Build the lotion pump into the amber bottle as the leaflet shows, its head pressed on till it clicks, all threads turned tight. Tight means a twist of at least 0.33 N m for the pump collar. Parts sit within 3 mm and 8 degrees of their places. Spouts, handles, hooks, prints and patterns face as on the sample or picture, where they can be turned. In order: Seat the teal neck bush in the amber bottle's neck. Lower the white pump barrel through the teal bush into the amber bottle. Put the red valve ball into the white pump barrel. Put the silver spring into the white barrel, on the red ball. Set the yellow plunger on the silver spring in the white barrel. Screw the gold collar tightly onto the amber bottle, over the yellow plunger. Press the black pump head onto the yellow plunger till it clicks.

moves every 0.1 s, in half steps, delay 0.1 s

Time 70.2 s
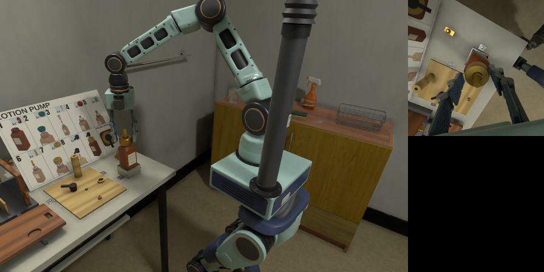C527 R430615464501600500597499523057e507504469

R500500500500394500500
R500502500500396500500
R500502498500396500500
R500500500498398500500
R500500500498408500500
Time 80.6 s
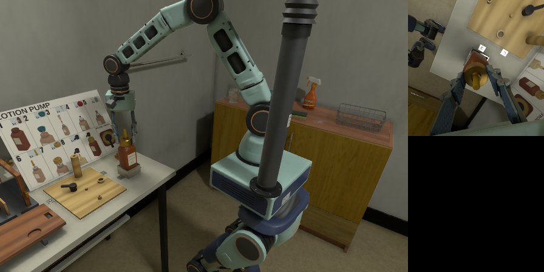C527 R430616464501600500400501493048e502500445

R496500499500604502500
R499500502500604502500
R499502502500600502500
R499502502500590500500
R500502502500574500500
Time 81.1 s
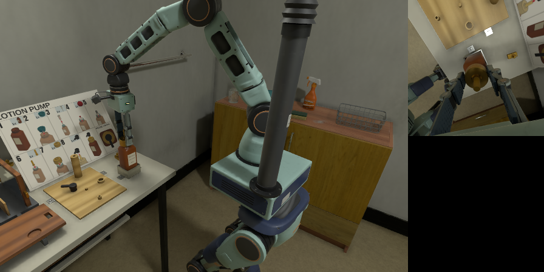C527 R429616463500600499436501577048e500500439

R500500500500544500500
R502500500
hold
hold
R502500500500504498512
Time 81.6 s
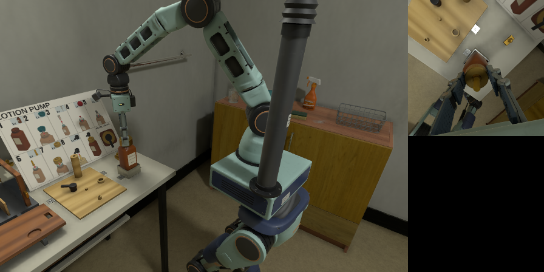C527 R429616463500600499465501594048e499500437

hold
hold
hold
hold
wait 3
R500474500
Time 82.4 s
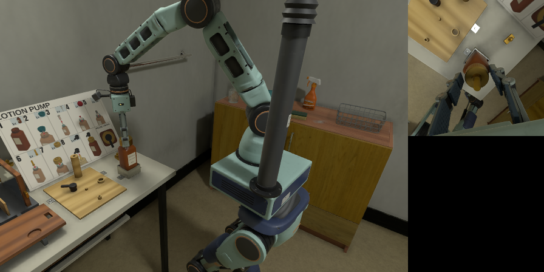C527 R429616463501600499467501594060e499500436

R500448498
R497432495
R487438489500502500496
R461480469500504500500
R438528450500508500493
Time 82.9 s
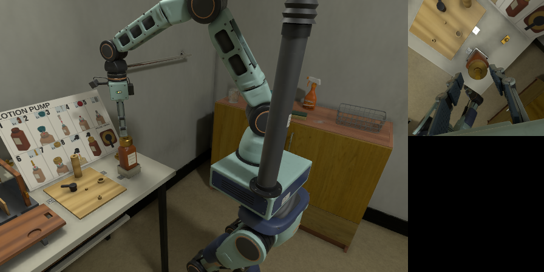C527 R428603462501600499467501594059e503497435

R427558440500508500500
R427562442500508500496
R429560442500508500500
R429560442500508502497
R430562444500508502500
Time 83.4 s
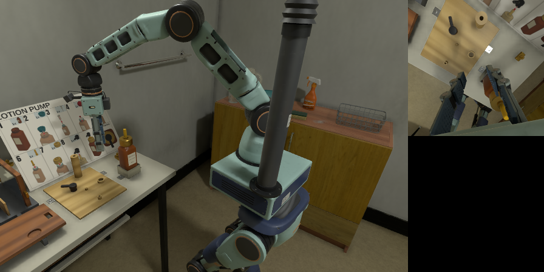C527 R410616447502600499474501597048e487510430

R430564444499508502500
R433568447499508502500
R442570451500508502494
R458566465500506502500
R474558480499506502500
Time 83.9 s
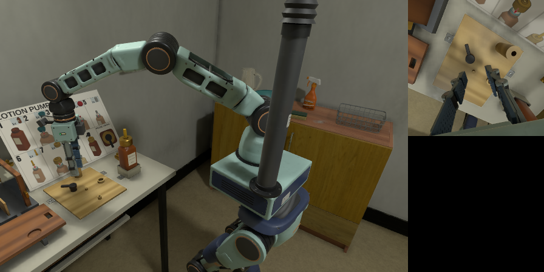C527 R392633433502600500482501598039e472531424

R488532493
hold
hold
R500500500500500502500
hold
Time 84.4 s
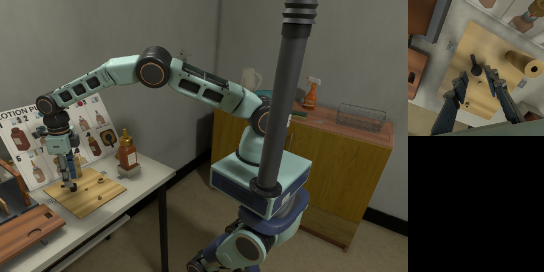C527 R388641430501600499484501599039e469538423

hold
R500516502
R500532502
R500532502
R500522502500498500500
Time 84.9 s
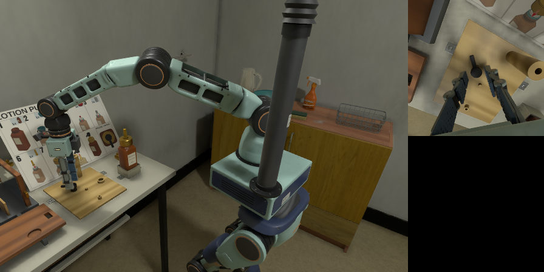C527 R388645430500600499484501599039e468539423

R500510500
R500502500
hold
R500500500500500500475
hold
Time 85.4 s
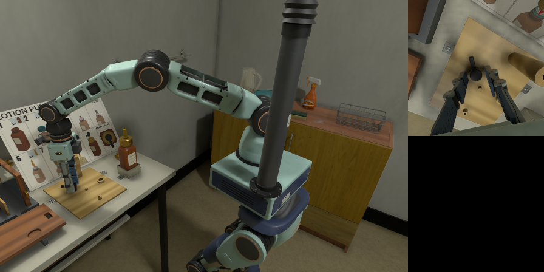C527 R389648431500600499484501599039e468541423

hold
hold
hold
hold
hold
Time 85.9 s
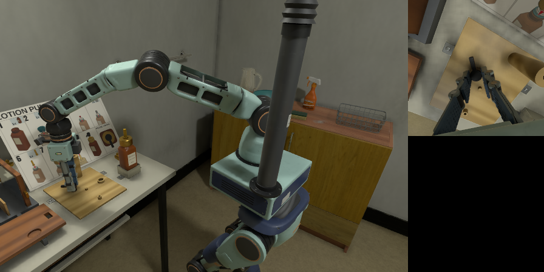C527 R389648431500600499484501599024e468541423

hold
R503476503500488500500
R509450510500474500500e514462515
R522428521500448500500e525440526
R533422531500426500500
R536418536500416500500
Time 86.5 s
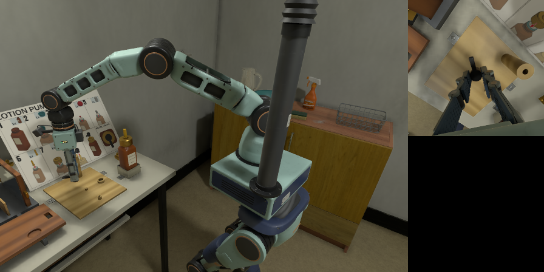C527 R392636434500600499456500590024e471533426

R537414538501412498500
R537418538501414498500
R537420540501412498500
R542422541500414498500
R542424543500414500500
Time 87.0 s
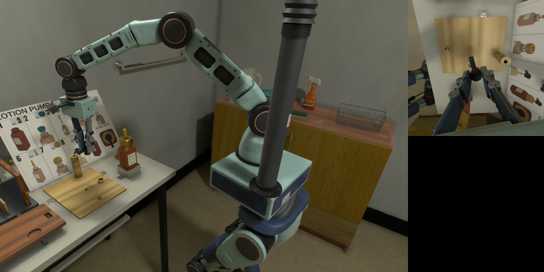C527 R402613444500600500404500528024e483515436

R548430550500412500500
R554440556501412498500
R559454561501412498500
R562468563500416498500
R559480559500424498500
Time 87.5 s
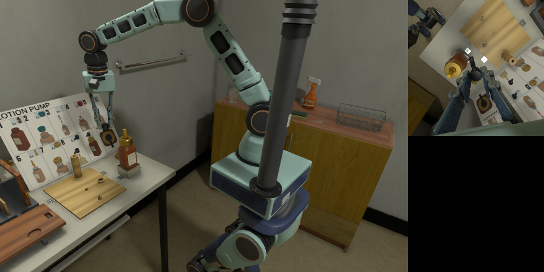C527 R417597459499600500414499448024e498502445

R547490548501438498500
R525496526501464498500
hold
hold
hold
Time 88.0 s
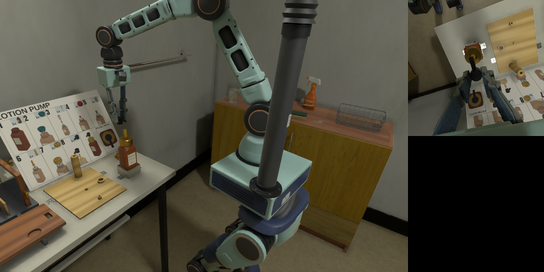C527 R425595467501600500439500421024e506498450

R517508487500500500500
R533514477500498500500
R526518481
R514522490
R503522497
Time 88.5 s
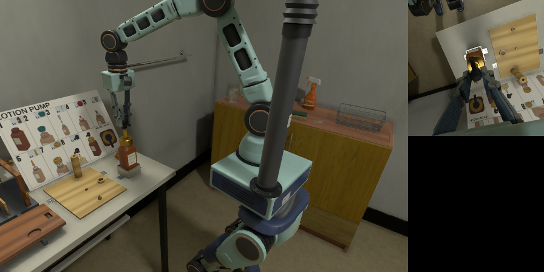C527 R430598464500600500440500420024e510495448

R502520500
R500520500
R500522500
R500520500
hold
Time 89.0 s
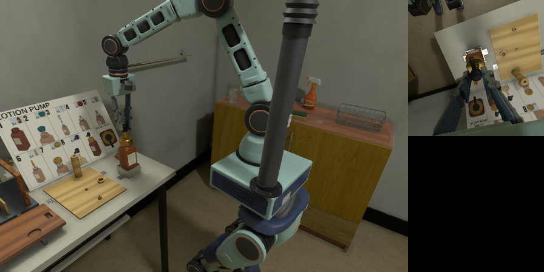C527 R430601464500600500440500420024e509496449

hold
hold
R502514500
hold
R500516500
hold
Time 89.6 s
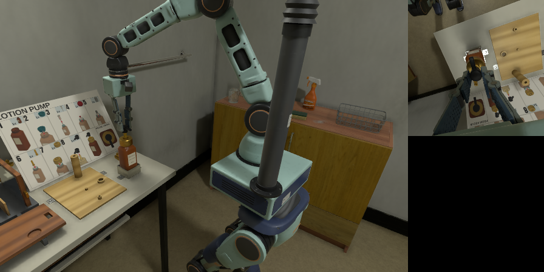C527 R430602464500600500440500420024e509496449

hold
R500508500
R500500500500500500513
hold
R500500500
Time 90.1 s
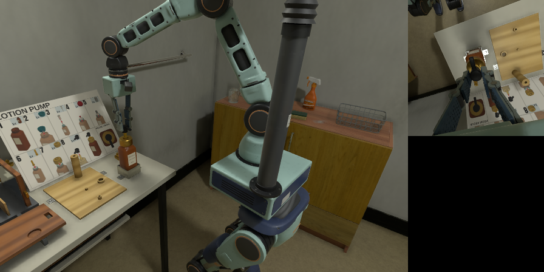C527 R430602464500600500440500420026e509496449

hold
R500494500
R500478500
R501458498
R510440489
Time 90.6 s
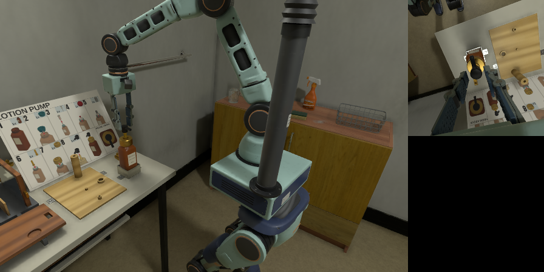C527 R430599464500600500440500420037e510495448

R521432478
R539442461
R555460449
R552478452
R540488463
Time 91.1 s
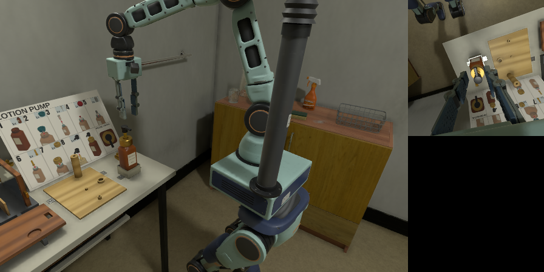C527 R440584454500600500440500420037e522489442

R521496478
hold
hold
hold
hold
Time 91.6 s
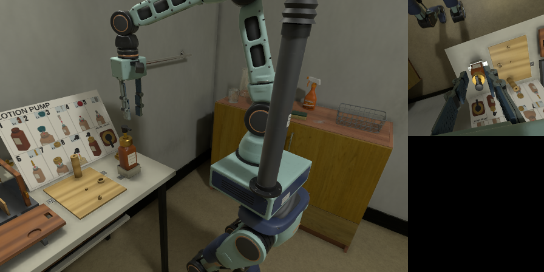C527 R443583450500600500440500420037e527487440

hold
hold
hold
hold
hold
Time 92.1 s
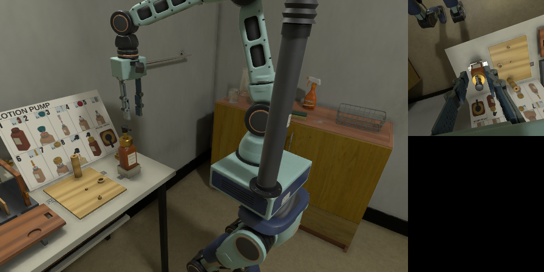C527 R443583450500600500440500420037e527487440

hold
hold
hold
hold
hold
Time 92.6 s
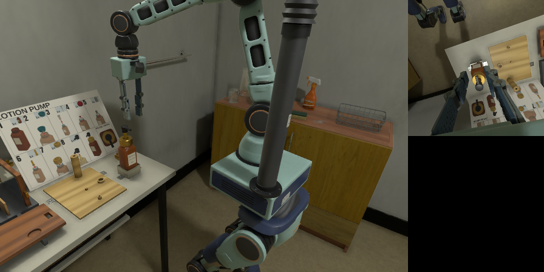C527 R443583450500600500440500420037e527487440

done
